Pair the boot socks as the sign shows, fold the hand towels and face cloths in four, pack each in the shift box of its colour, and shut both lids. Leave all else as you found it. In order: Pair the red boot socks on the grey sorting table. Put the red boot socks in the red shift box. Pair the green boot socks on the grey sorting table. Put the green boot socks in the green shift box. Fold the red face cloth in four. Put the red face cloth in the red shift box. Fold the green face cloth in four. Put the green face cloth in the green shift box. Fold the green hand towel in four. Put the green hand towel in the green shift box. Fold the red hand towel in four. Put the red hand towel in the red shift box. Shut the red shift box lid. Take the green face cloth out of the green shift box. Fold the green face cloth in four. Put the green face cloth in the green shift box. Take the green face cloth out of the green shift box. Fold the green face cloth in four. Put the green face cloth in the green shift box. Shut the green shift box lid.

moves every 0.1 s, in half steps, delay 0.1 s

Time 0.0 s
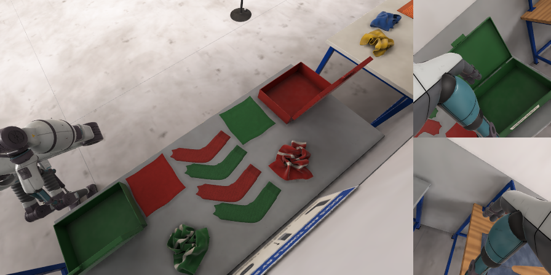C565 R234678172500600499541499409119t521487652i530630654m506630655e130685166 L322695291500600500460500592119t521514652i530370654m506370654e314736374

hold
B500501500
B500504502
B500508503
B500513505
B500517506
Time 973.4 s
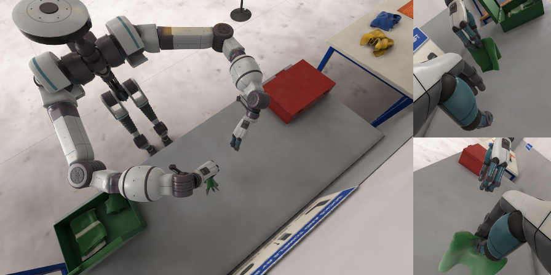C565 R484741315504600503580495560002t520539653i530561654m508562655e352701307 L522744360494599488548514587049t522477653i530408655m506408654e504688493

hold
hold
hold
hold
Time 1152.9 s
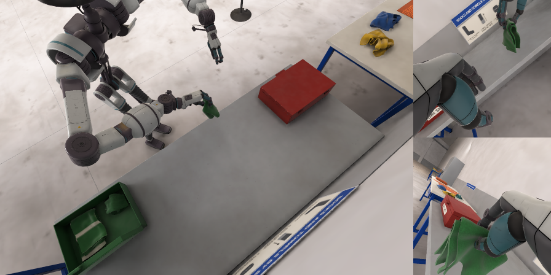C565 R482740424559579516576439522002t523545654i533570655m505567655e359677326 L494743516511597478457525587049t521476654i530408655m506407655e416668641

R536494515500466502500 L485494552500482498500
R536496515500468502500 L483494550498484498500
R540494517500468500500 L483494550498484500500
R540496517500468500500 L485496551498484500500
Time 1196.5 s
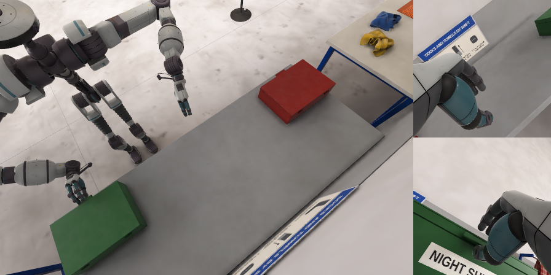C565 R310763292558524422514403480035t521531653i530586654m506586655e191704311 L448740411510595471467531589049t521476654i530408655m506407655e413681561

R485500518
R487498519502500500500
R487498519
R490498515e484504512
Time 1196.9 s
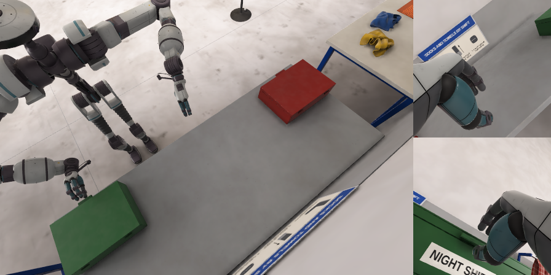C565 R307763296557525422514403479035t521531653i530586654m506586655e189704312 L448740411510595471467531589049t521476654i530408655m506407655e413681561

R492498511e482506514
R493500507e485506510
R496500503500500502500
hold
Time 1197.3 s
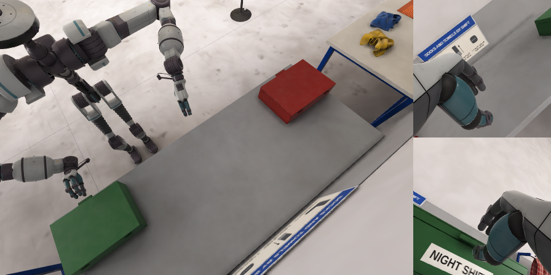C565 R306763297557526422515403479035t521531653i530586654m506586655e186705314 L448740411510595471467531589049t521476654i530408655m506407655e413681561

R502498500500500500500
hold
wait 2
R498498500t500496500i500503500m500504500 Lt500503500i500497500m499498500
R498496502502500500500t500493500i500507500m500507500 Lt500506500i500494500m499494500
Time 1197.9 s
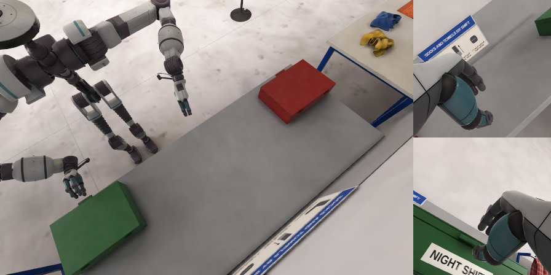C565 R306763297557526422515403479036t521530653i530586654m506586655e186705314 L448740411510595471467531589049t521477654i530407655m506407655e413681561

R498494502504500503500t500490500i500510500m500510500 Lt500509500i500491500m500491500
R497492504504500503500t500489500i500511500m500511500 Lt500511500i500489500m500489500
R497492504504500503500t500488500i500511500m500511500 Lt500512500i500489500m500489500
R497492504504500503500t500488500i500511500m500511500 Lt500512500i500489500m500489500
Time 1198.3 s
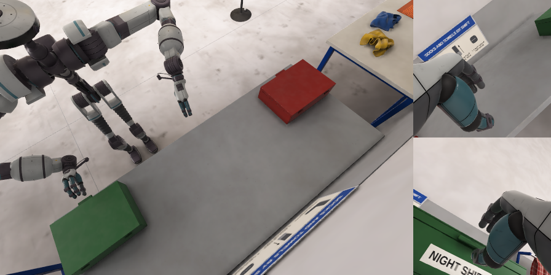C565 R305761298557529423517404477061t521518653i530599654m506599655e184703314 L448740411510595471467531589073t521488654i530395655m506395655e413681561

R497492504504500503500t500488500i500511500m500511500 Lt500512500i500489500m500489500
R497492504504500503500t500488500i500511500m500511500 Lt500512500i500489500m500489500
R497492504504500503500t501489500i500511500m500511500 Lt500512500i500489500m500489500
R496492503504500503500t501489500i500511500m500511500 Lt500511499i500489500m500489500
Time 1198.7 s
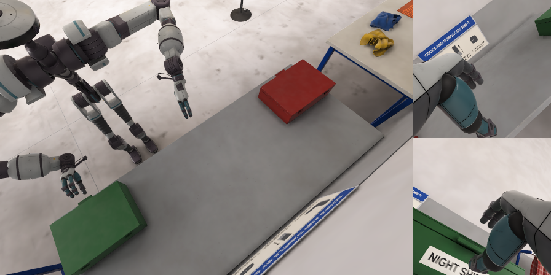C565 R305760299556532424518405474089t521503653i530613655m506613655e182701315 L448740411510595471467531589102t521504654i530381655m506381655e413681561

R496492503t500489500i500511500m500511500 Lt500510498i500490499m500489500
R497490504502498502500t500489499i500510500m500511499
R497490504504498503500t500490498m500511499 Li500497499
R497492504504500503500i500505499
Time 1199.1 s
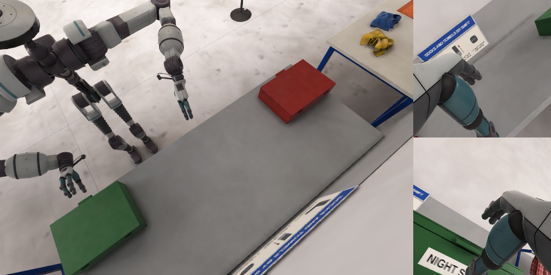C565 R304758299556534424520406473114t521491653i530626655m506625655e179699316 L448740411510595471467531589119t521513652i530372654m506371655e413681561

R497494504504500503500i500503499m500504500
R498494502504500503500
R498496502
R498498502
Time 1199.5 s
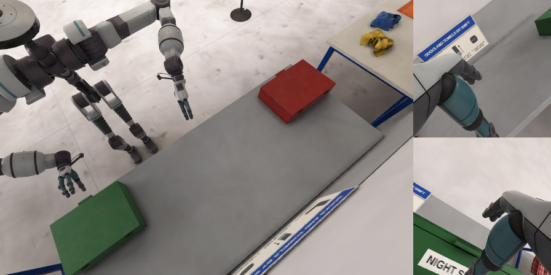C565 R304757300555537425522407470119t521486651i530628654m506631654e178697317 L448740411510595471467531589119t521514652i530372654m506371655e413681561

hold
R500498500
hold
hold
hold
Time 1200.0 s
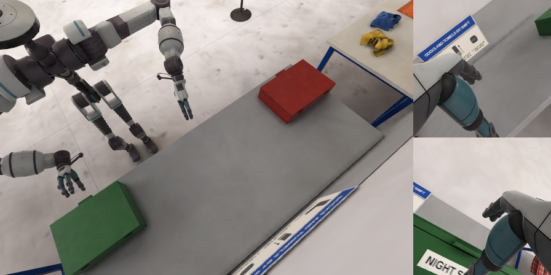C565 R303756300555537425522407470119t521486651i530628654m506631654e178697317 L448740411510595471467531589119t521514652i530372654m506371655e413681561

B499500500
B491500500
B477500500
R497498506500500500500 B462500500
B450500500
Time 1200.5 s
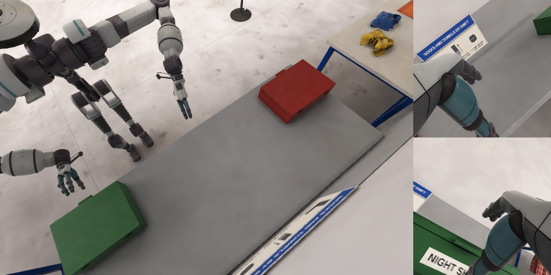C565 R299757306555538426522407469119t521486651i530628654m506631654e173697324 L444740416510595472467530589119t521514652i530372654m506370655e408681568

B444500500
B445500500
B453500500
B465500500
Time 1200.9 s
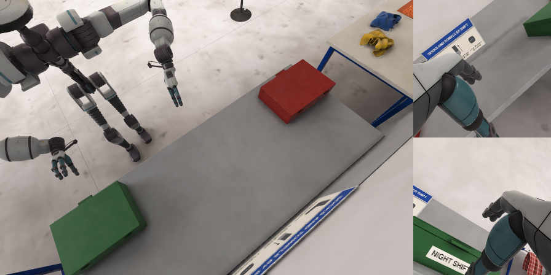C565 R285756327555537425522407470119t521486651i530628654m506631654e159697343 L429739437511595471467531589119t521514652i530372654m506371655e395681587

R505504493 B481500500
hold
hold
hold
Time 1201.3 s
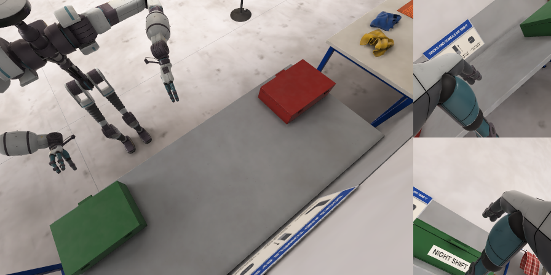C565 R282756330555537425522407470119t521486651i530628654m506631654e156697347 L427739441511595471467531589119t521514652i530372654m506370655e392681591

hold
hold
hold
hold
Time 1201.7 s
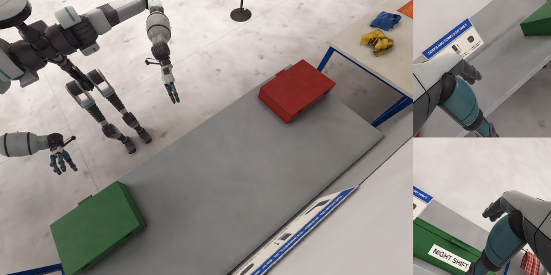C565 R282756330555537425522407470119t521486651i530628654m506631654e157697347 L427739441511595471467531589119t521514652i530372654m506371655e392681591

hold
hold
hold
hold
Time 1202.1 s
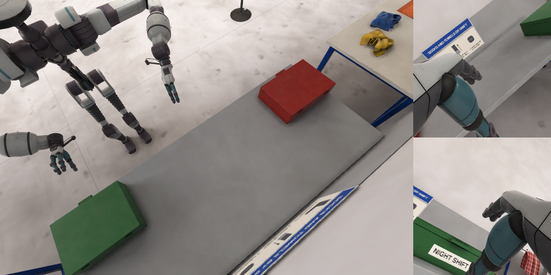C565 R282757330555537425522407470119t521486651i530628654m506631654e156697347 L427740440510595471467531589119t521514652i530372654m506370655e392681591

hold
hold
hold
hold
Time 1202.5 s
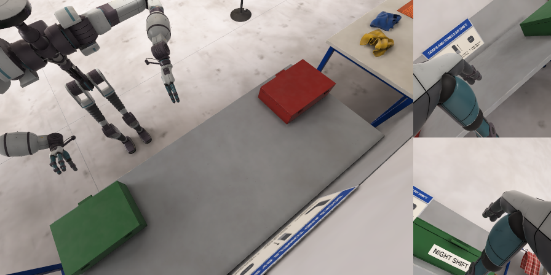C565 R282757330555537425522407470119t521486651i530628654m506631654e156697347 L427740440510595471467531589119t521514652i530372654m506370655e392681591

hold
hold
hold
hold
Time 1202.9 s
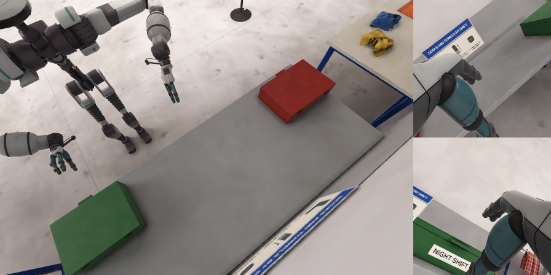C565 R282756330555537425522407470119t521486651i530628654m506631654e156697347 L427740440510595471467531589119t521514652i530372654m506370655e392681591

hold
hold
hold
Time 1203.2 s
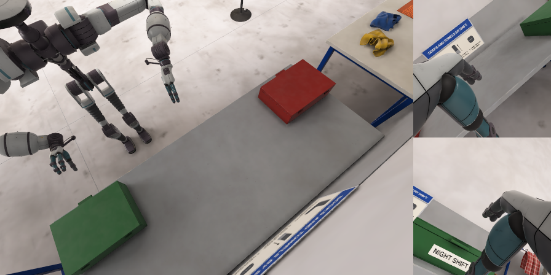C565 R282757330555537425522407470119t521486651i530628654m506631654e156697347 L427740440510595471467531589119t521514652i530372654m506370655e392681591

hold
hold
hold
hold
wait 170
done
